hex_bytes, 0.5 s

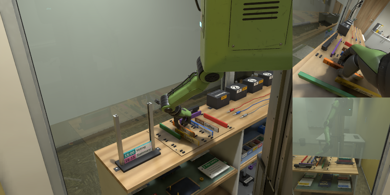R 133 672 1120, -4 98 17, 82 -6 56, 15, tips 15 31 124, 24 61 125, 7 62 125, -10 40 66. Base. Camera 698, -3 41 91, 100 7 0

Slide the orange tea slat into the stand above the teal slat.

7FD800811800800800E988018288008007D38008007D2800800800800800800800
